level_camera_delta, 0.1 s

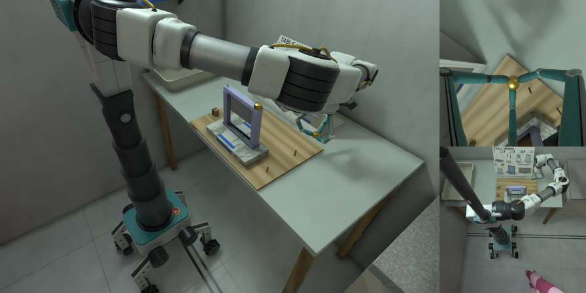R 342 633 697, 0 100 1, -73 1 -68, 20, tips 0 -16 167, 14 9 168, -14 8 167. Base. Camera 1530, -1 69 73, 100 2 0

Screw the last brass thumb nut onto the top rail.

R466443513500447500485t500506497i493494496m506497497 B500500500
